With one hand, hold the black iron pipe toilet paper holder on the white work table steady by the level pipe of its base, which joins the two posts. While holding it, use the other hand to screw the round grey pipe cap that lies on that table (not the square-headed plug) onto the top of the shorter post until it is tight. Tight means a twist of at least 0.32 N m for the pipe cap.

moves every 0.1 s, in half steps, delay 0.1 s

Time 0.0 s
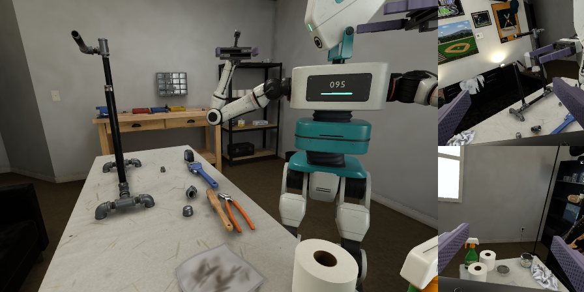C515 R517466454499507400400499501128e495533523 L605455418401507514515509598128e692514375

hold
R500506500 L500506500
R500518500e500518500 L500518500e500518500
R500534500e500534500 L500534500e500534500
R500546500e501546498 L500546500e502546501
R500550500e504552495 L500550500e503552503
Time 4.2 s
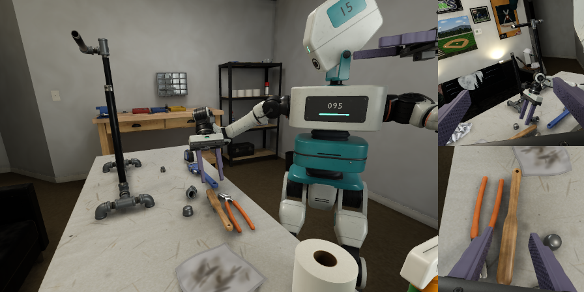C515 R492580428515582445403500474056e502560528 L605474418401507514514509599128e692533375

hold
hold
R501506498
R504516495
R505530491
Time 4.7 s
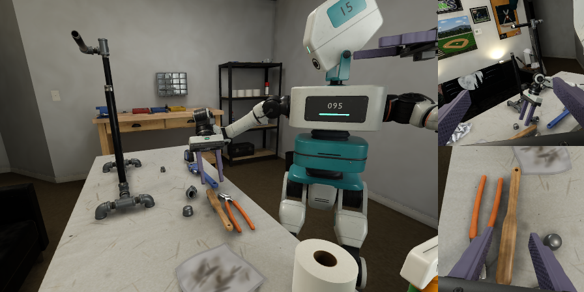C515 R492582427515582445403500475056e502561528 L605474418401507514515509598128e692533375

R505538491
R503542490
R506544489
R505538491
R501530493
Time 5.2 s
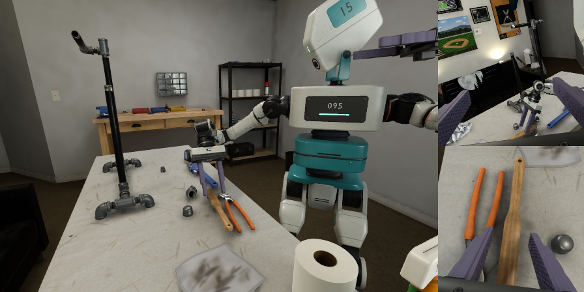C515 R493592425515582445403500474056e505564528 L605474418401507514515509598128e692533375

R501524496
R501518498500500500460
R501514498500500500460
R498508499500500500460
hold
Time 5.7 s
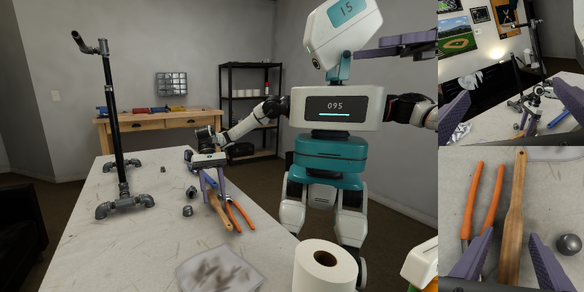C515 R493597424515582445403500474046e506566529 L605474418401507514515509598128e692533375

R500500500500500500460
R501500498500500500470
hold
R500500500
hold
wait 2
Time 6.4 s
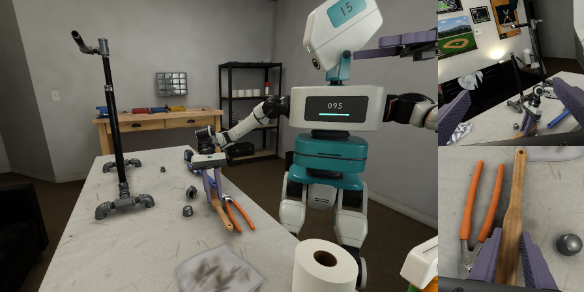C515 R493597424515582445403500474029e506566529 L605474418401507514515509598128e692533375

R500490500
R500478500
R499462494
R497452485500502500500
R496450463500506500500e468480463
R494454441498508499500
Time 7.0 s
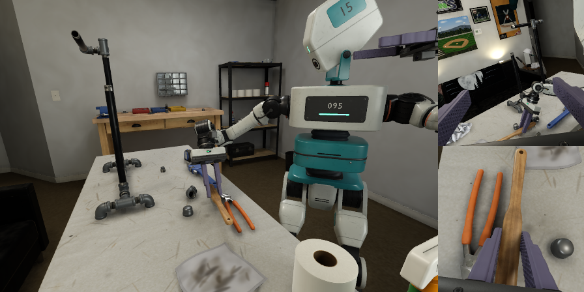C515 R493590422514582445403500475029e503563526 L605474418401507514515509598128e692533375

R490466417497510500500
R488476397497512500500e472492405
R489482387497514500500e489510385
R490486383497514500500e501512379
R490492383497514500500e510508381
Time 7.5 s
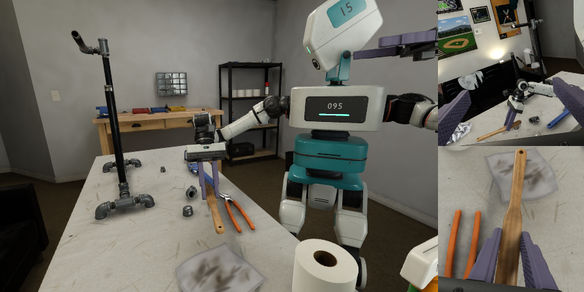C515 R490581396508582444401500486029e494560497 L605474418401507514514509599128e692533375

R488498382499514502500e517502385
R488504382499514502500e523496390
R490510383497514500500e531492396
R490514386497514500500
R491520394499514502500
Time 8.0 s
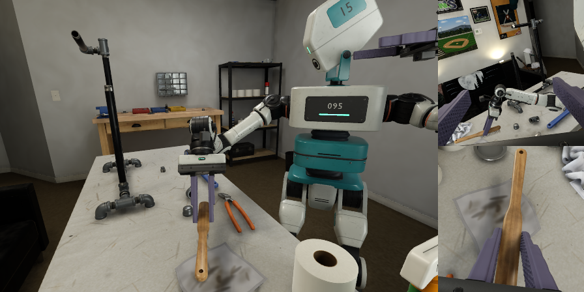C515 R486582364501582443400501499029e501557466 L605474418401507514514509599128e692533375

R493528411499512502500
R496536432497508500500
R497544459497504500500
R501548480499502502500
R501542493
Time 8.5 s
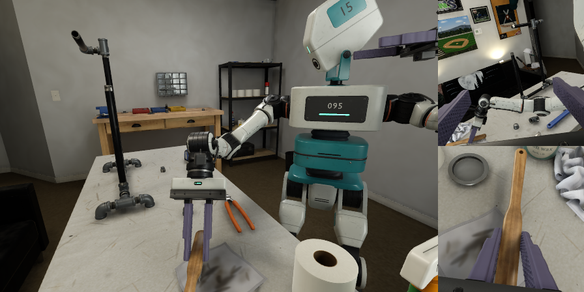C515 R484591346496582443400500507029e507555454 L605474418401507514514509599128e692533375

R501530498
R503518500
R503508500
hold
hold
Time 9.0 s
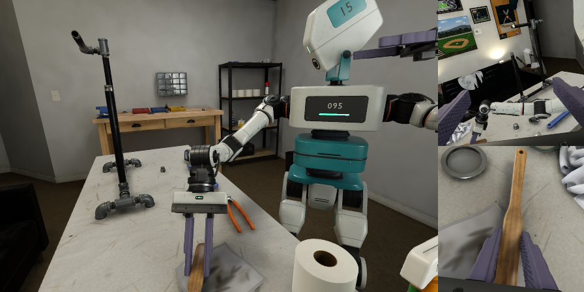C515 R484597345496582443400500507029e508556454 L605474418401507514515509598128e692533375

hold
R500500500500500500516
hold
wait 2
R499494502
R500484503
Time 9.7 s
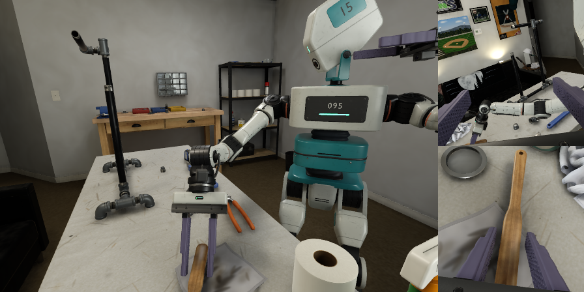C515 R484597345496582443400500507045e508556454 L605474418401507514515509598128e692533375

R501468506
R501454511500500500506
R502440517
R504434527498496499515e486494514
R510442542494492498500
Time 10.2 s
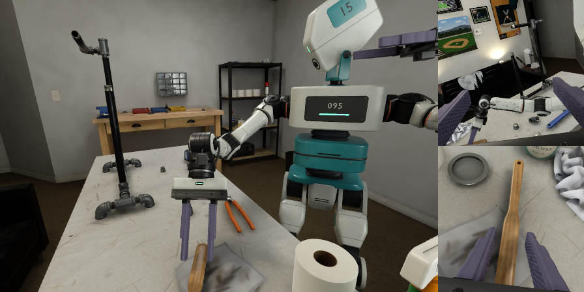C515 R485584348496582442400500507059e505554457 L605474418401507514515509598128e692533375

R513456560491488495510
R516474578487484494500
R522490593485478493500
R526502601485476493500
R527506602485478493500e489532620
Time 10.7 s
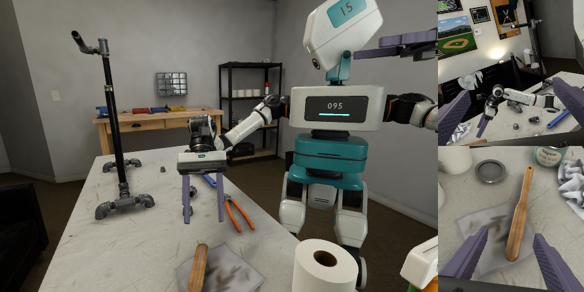C515 R489576368508574434400504492070e497562482 L605474418401507514515509598128e692533375

R529510604491482495500e497524617
R532514603496486499500e501510612
R534518603502490501500e505502610
R537522603503494503500e513496607
R537522603505494504500e523498601
